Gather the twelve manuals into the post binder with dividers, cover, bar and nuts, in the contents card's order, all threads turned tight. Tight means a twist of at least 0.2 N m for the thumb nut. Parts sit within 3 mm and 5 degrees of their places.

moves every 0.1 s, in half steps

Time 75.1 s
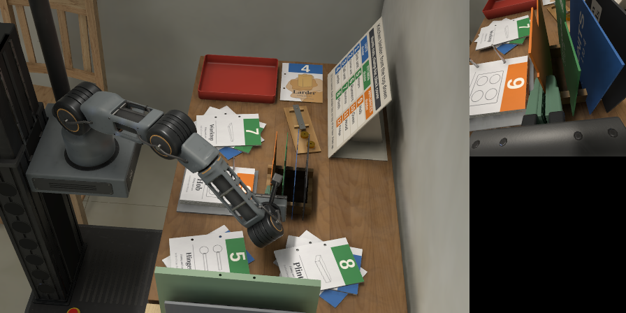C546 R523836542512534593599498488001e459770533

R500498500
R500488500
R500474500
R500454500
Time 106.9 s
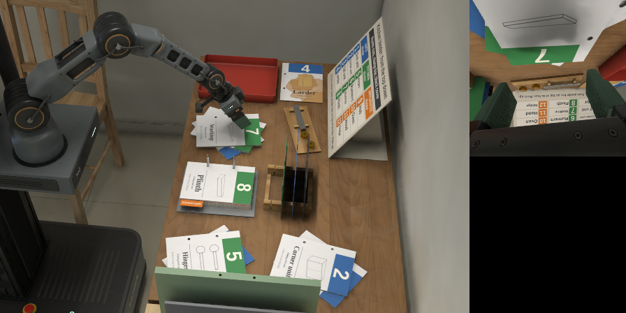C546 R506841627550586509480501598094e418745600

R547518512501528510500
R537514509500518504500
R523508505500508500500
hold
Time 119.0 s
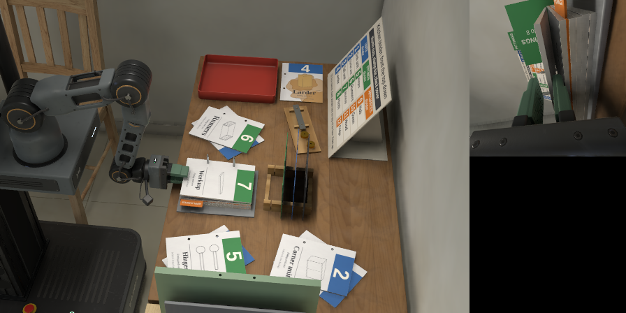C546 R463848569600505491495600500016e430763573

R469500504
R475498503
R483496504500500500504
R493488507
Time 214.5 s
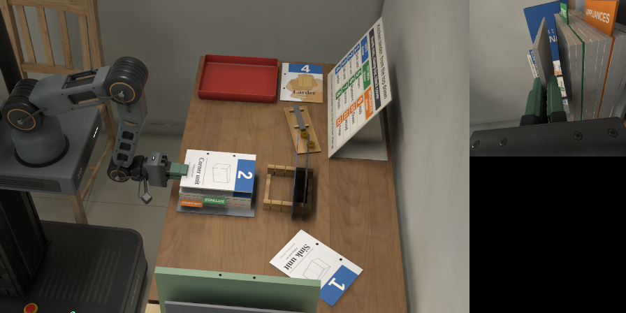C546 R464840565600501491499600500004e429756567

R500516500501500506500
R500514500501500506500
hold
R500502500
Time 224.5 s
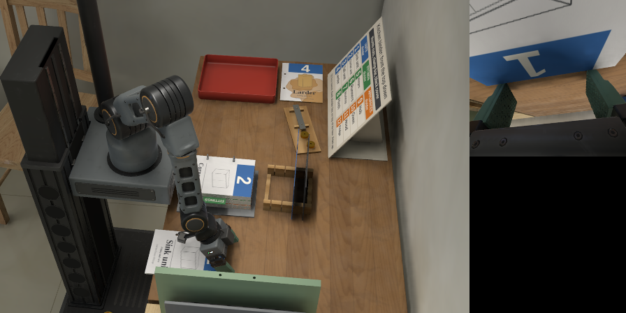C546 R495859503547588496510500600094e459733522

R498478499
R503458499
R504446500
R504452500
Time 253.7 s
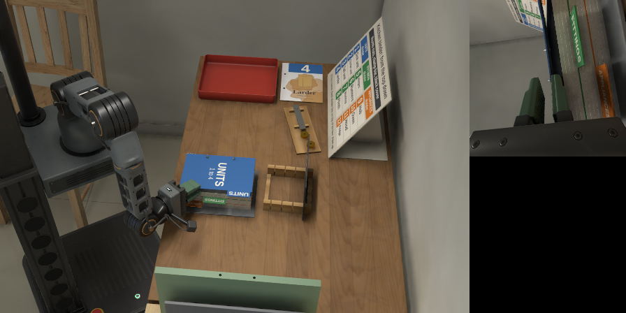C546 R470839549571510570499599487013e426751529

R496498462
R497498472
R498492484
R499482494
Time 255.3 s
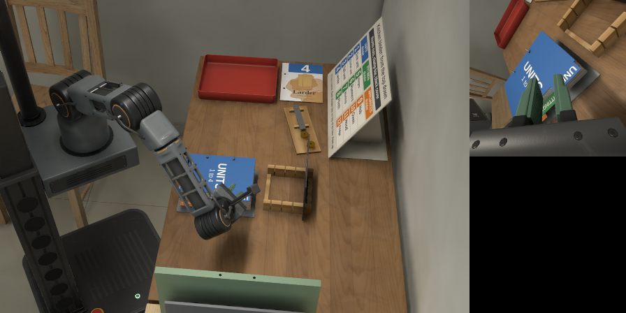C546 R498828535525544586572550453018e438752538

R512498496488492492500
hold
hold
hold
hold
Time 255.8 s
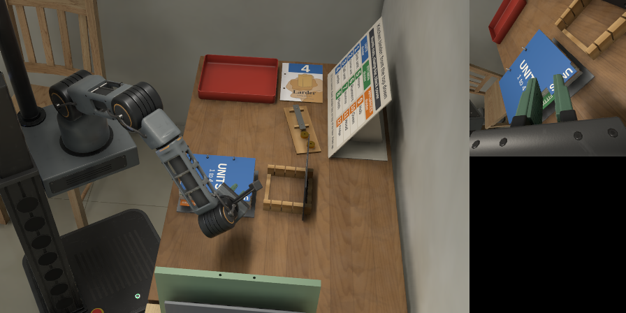C546 R499828535524547585574547453018e439752539

B501500500
B509500500
B523500501
B539500506
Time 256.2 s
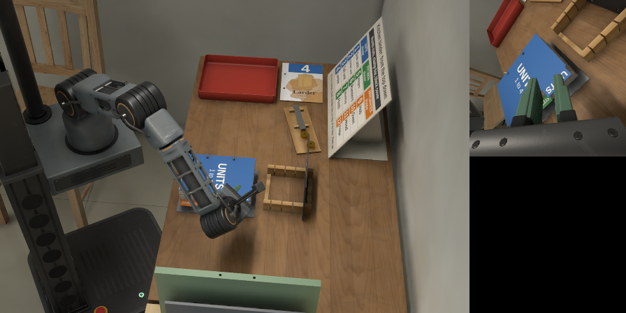C546 R503828535527547584573547451018e442752539

B549501513
B552502512
B547502511
B535502509
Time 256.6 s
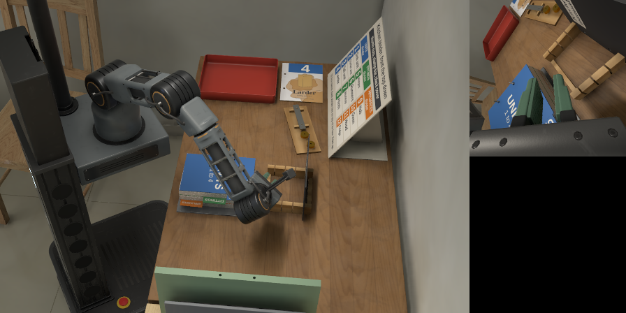C546 R523828547525547585574547452018e461752550

R497498498 B519502506
hold
hold
hold
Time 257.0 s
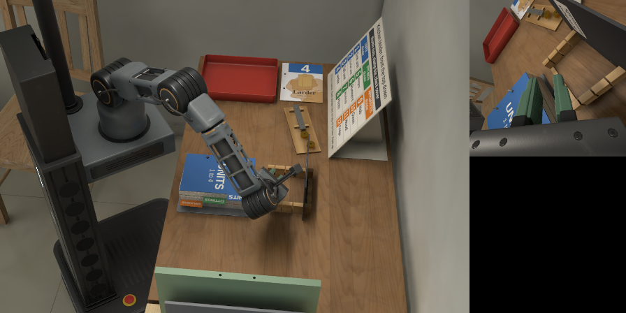C546 R526828550524547585574547453018e466752553

hold
R507492500495496497500 B500500500
R513482499491488492500
R524464499484478485500
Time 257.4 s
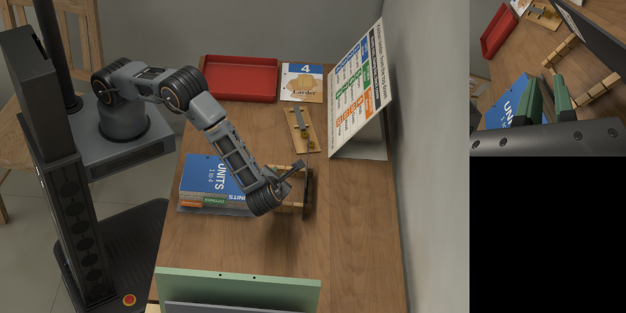C546 R528826550521550584579542456018e466752554

R537448498476468478500
R552436498466460471500
R560442499460456467500
R562466500461460468500
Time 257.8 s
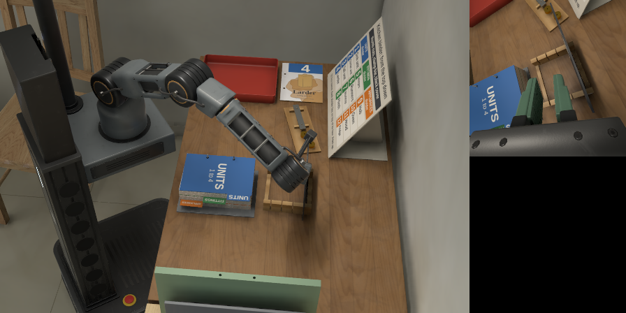C546 R539813549510567574596513475018e470750559

R559494500468468472500
R545512500477480480500
R529514500484488487500
R512510500
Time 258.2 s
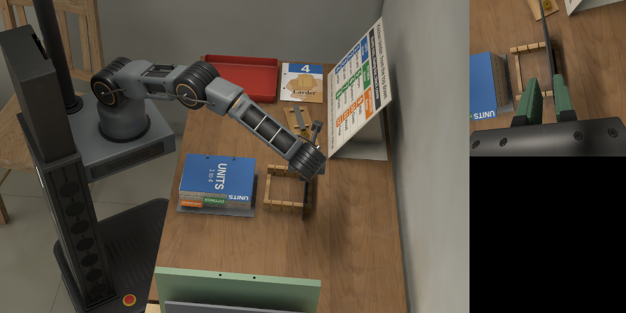C546 R547815549509576564599498488018e474755562

hold
R500500500500500500500
hold
R500500500
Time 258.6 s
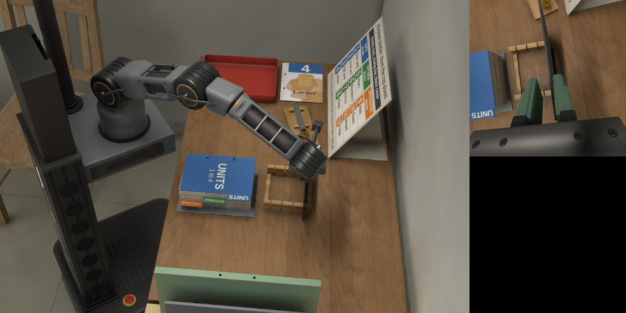C546 R547815549509577564599498488018e475755562

R500504500
R501512498
R502524497
R504538498
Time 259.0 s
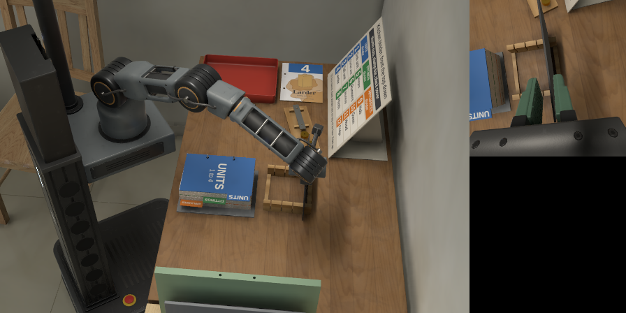C546 R548819548509576564599498488018e475757562

R503544499
R502540501
R501528498500500500482
R500516500
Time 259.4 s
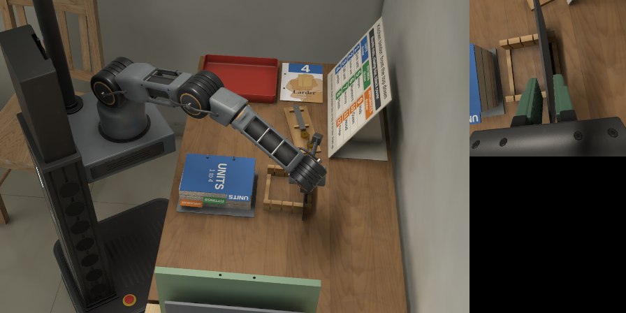C546 R548827548509576564599498488018e476761561

hold
hold
hold
hold
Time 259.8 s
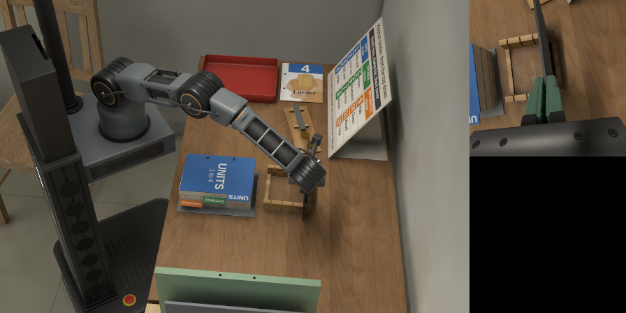C546 R548827548509576564599498488002e477762561

R500498500
R500488500
R500476500
R498454499
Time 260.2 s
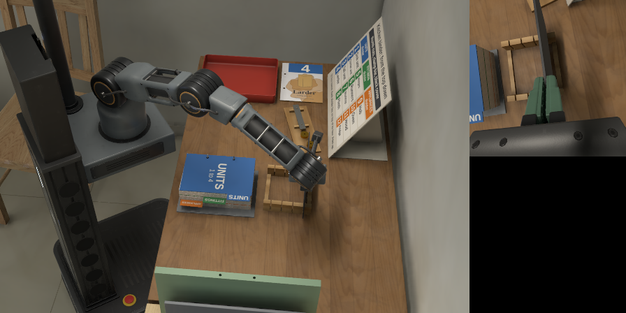C546 R548823548509576564599498488002e476760561

R494438498502502501500
R473426494515514510500
R449422494529526521500
R428428494542534532500
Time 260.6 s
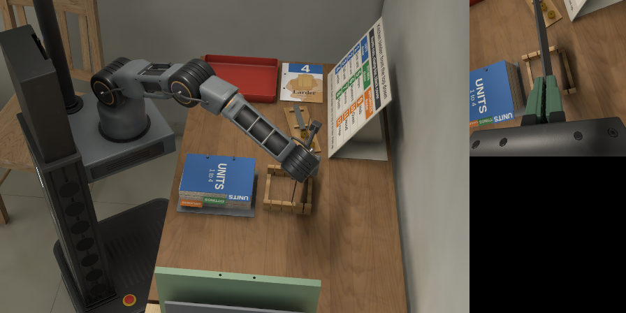C546 R541808547511568572596511476002e471752560

R417444499548536536500
R412466503552536538500
R410488504552534541500
R411508502554534542500
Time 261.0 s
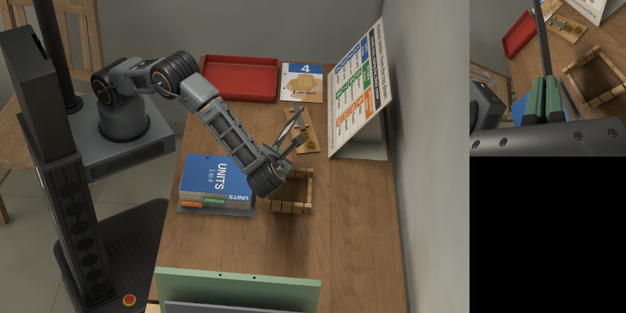C546 R522802548517542589580548463002e462742557

R409524501553536544500
R405540500551536543500
R402550501549538541500
R400558500548540543500
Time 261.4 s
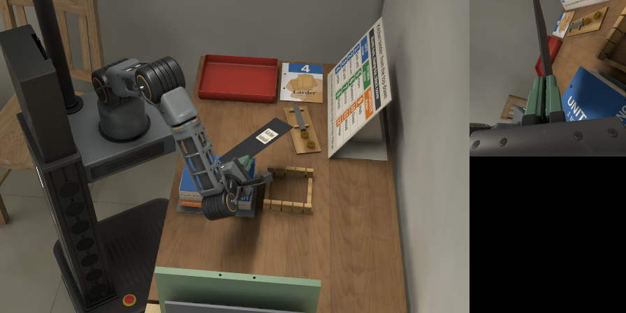C546 R502811548535515593549581469002e453741550

R401562503545540541500
R402564508542540539500
R403564511540538538500
R409558512535536534500
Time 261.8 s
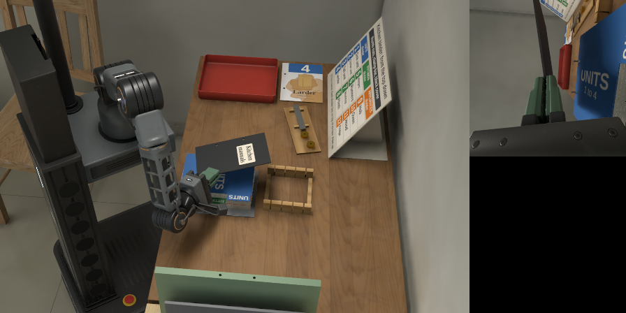C546 R481824549559501581516598487002e441745541

R416556515532534532500
R441550514521526523500
R467548510512514515500
R485540505506506506500
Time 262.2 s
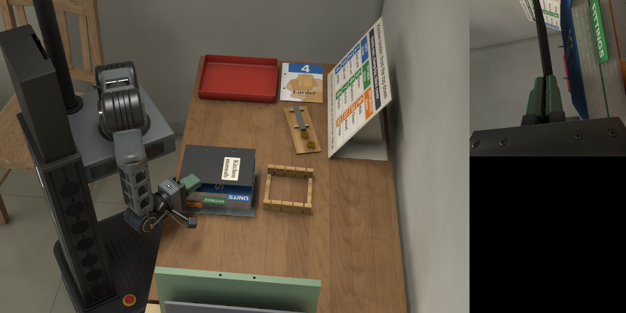C546 R470835552572500570500600500002e431751534

R496528500
R500516500
hold
hold
hold
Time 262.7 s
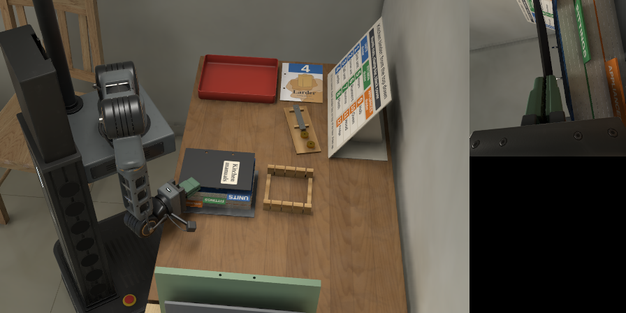C546 R470838552572500570500600500002e431754532

R504504500500498500500
R506508502497498501500
R505506503490498501500
R502502501483500501500
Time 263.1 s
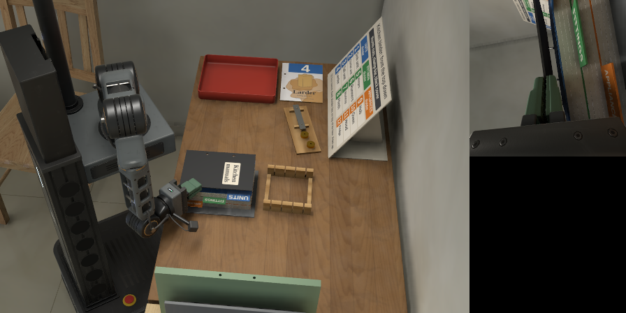C546 R471839552571504570500600495002e432754532

R502500501483500501500
R499500502490500501500
R499500502494500501500
R500500500
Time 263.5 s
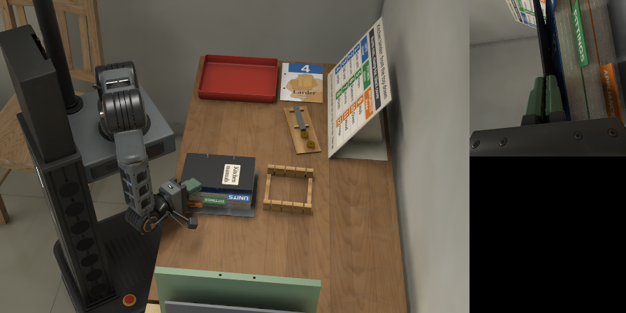C546 R471839552571510570499599487002e432751534

hold
hold
R500500500500500500511
hold
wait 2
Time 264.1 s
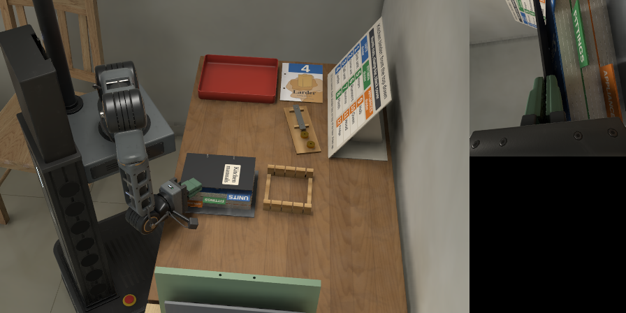C546 R471839552571510570499599487008e432751534

hold
hold
hold
R500498493
R499496483
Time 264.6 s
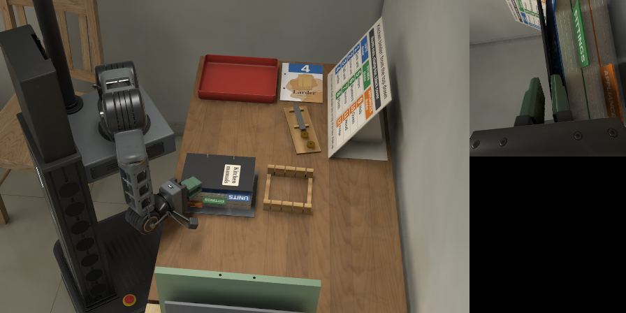C546 R471839552571510570499599488013e432751534

R496496466
R495496456
R496498459
R497498472
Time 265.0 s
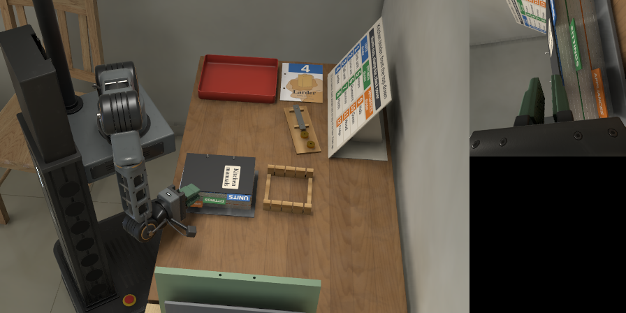C546 R470838544571510570499599487013e430752533

R500490486
R502482497
R515468503498502503500
R532458506496504507503
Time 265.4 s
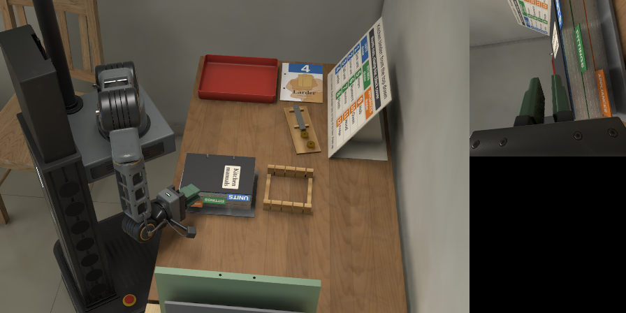C546 R471834542571511569498599487013e430749534

R557458515493508510500
R581462526490512515504
R599470538488512518500
R604480548488512518500
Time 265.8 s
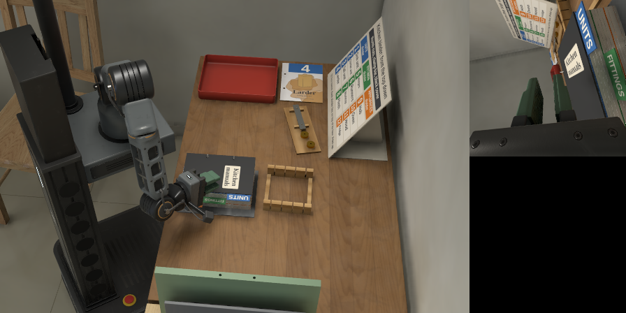C546 R487826548574523563487597481017e438736546

R606492557485514519500
R606502561484516521504
R600510567484516521500
R596518569483516522500
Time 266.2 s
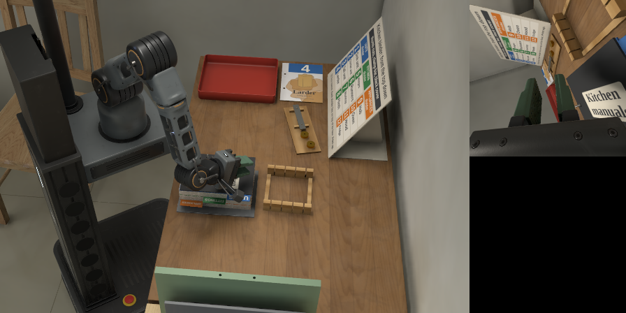C546 R510826560575540552470591473021e449729561

R592526571482516524500
R590532575479518525504
R585536579478522526500
R580538583476524530500
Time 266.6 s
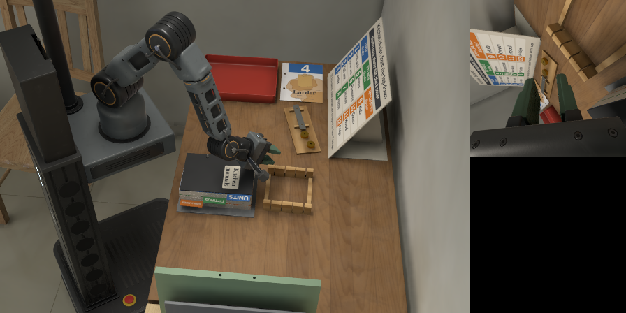C546 R529832576572560535451580466025e460727577

R574538584475526531500
R568538587474528533505
R558536595477528535500
R550534604479530539500
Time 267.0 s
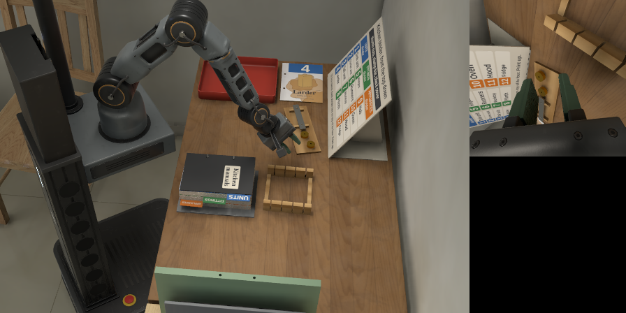C546 R544840595560580510427559465030e468729595

R539528609485530542500
R529522614491526544500
R519518622498522547500
R516516627505522548500
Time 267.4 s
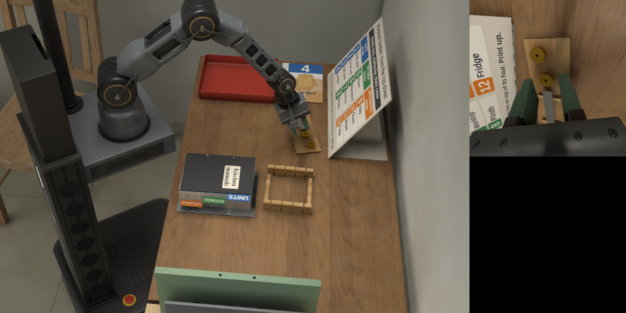C546 R551845619531595494407529478030e476739612

R512512615510516544500
R509508594511508538500
R505504563510504528500
R504504538507502519500
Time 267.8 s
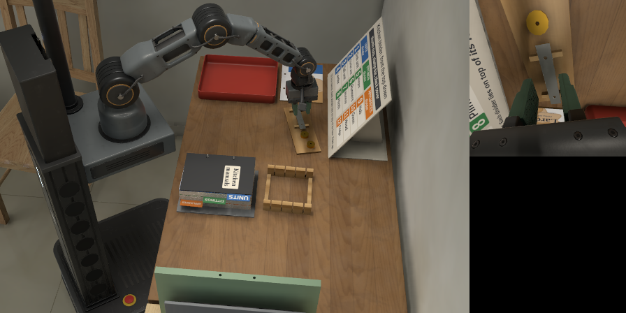C546 R553847640503600498401503487030e482752621

R502502516
hold
hold
hold
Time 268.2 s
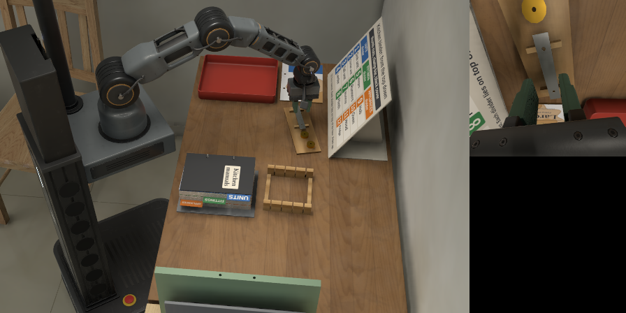C546 R553848642500600500401500488030e483754622

hold
R500500500
R500506500
R497518501500498500500
R496530502498496499500
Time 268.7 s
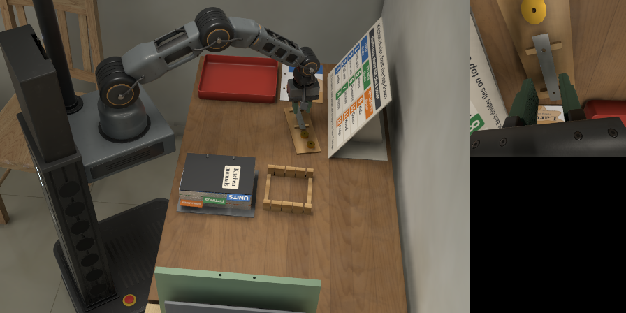C546 R553849642500600500401500487030e483755622

R496538502
R497536501
R500528500
R500520500500498500469
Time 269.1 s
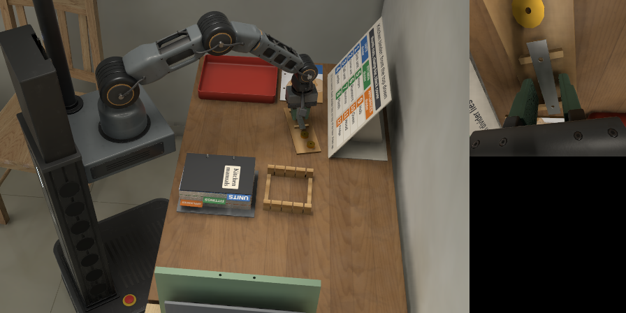C546 R552856642500600499401500486030e485759623

hold
hold
hold
hold
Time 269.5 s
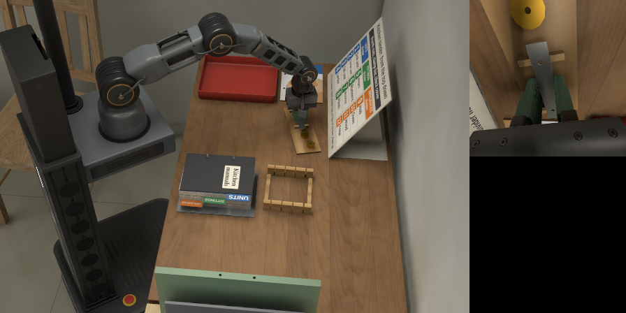C546 R552858642500600499401500485019e485760623

hold
R500494500
R500484500
R499468497500502500500
R497450493499504502500
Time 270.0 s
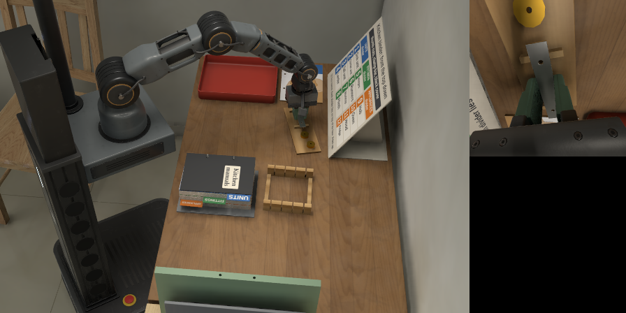C546 R552854642500600499401500485019e484758623

R485442476501516503500
R464446448500536504500
R446454422500552507500
R434466410499558509500
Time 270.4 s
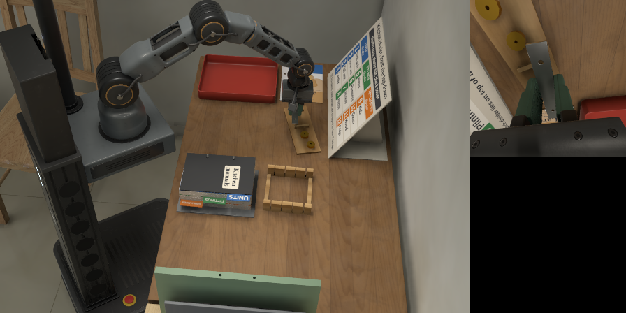C546 R545843632497600499400497509019e479745617

R428472406499562509500
R423474402497562508500
R421474404496560507500
R420474406497562505500
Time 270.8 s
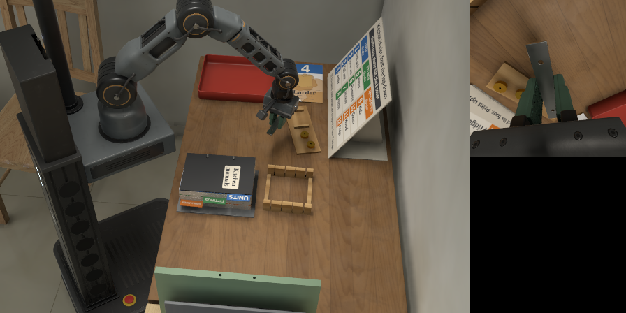C546 R530837612493600501414493551019e470731606

R422472407496562502500
R424470408497562501500
R421470409497564498500
R418474409496566495500
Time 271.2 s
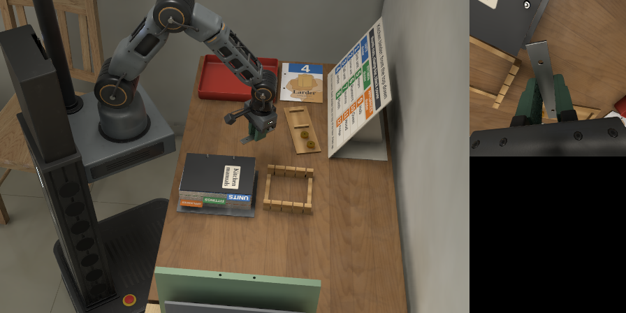C546 R513831592494600503447494584019e457720597

R418486414494566494500
R413498418494568494500
R416510431495562497500
R425520450497550498500
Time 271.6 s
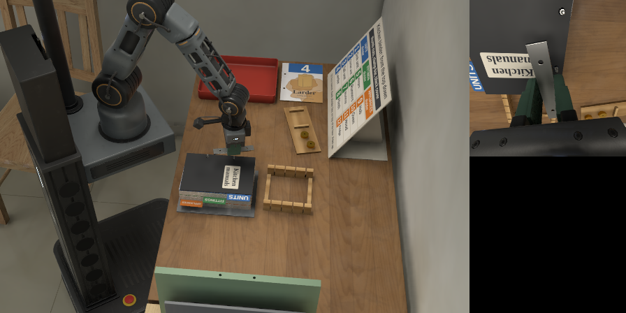C546 R495830575499600501491499600019e445714591

R445522467496536500500
R464518482497522501500
R479510491500512500500
hold
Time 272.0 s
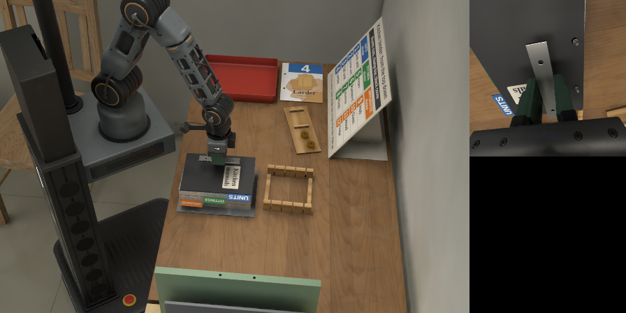C546 R486834570500600500510500599019e443714589

R498502499
hold
hold
R502502508
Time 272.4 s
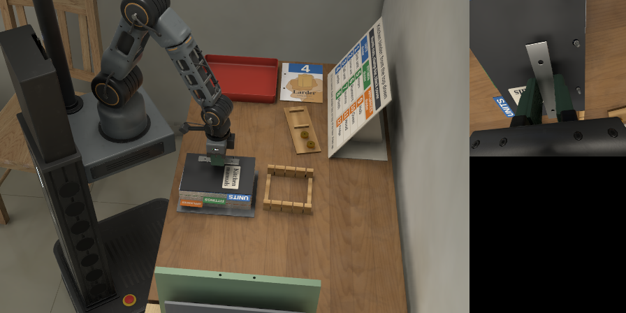C546 R486834570500600500510500599019e443714589

R501504520499500502500
R502510537500498504500
R503516547
R503518543
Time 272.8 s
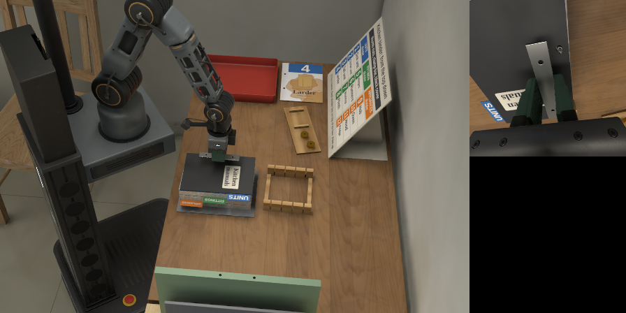C546 R487837577498600500510500600019e445715591

R502516530
R501518517502500501500
R501518506
R500514500
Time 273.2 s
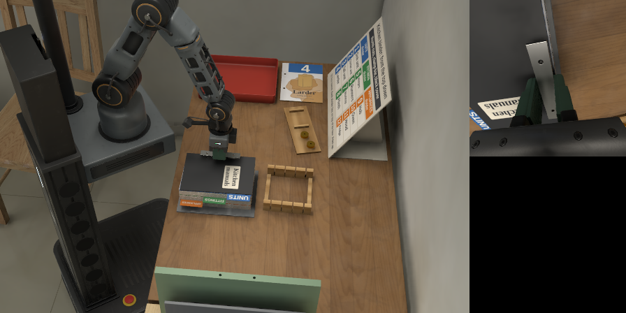C546 R487840582498600500510500600019e449716592

R498514499
R497510501499500502500
hold
hold
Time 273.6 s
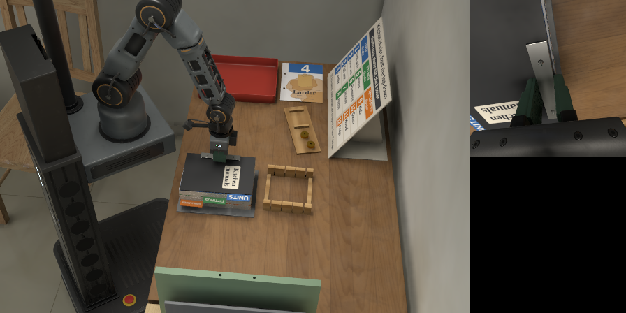C546 R487842582498600500510500600019e450717592

hold
R497500501500500500512
hold
hold
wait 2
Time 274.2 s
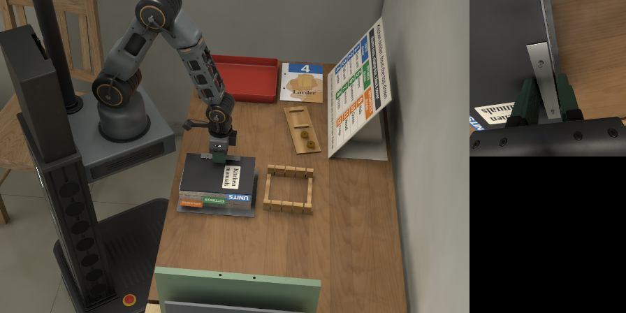C546 R487842582498600500510500600031e450717592

hold
R501492498
R500482500
R502462501
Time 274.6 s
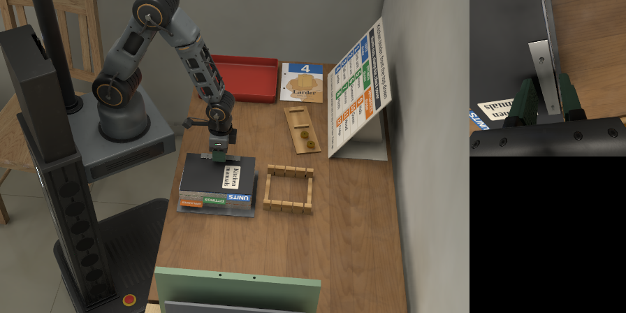C546 R487840582498600500510500600031e449716592

R505442503502498501500
R531444515502492501500
R572470537502486504500
R604498553502480504500
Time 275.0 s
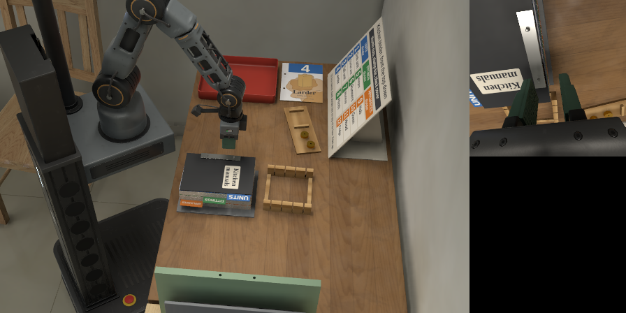C546 R497830587496600501502499600031e445714595

R613516561502478504500
R611526564502480504503
R609532563502480504500
R609536563502480501500
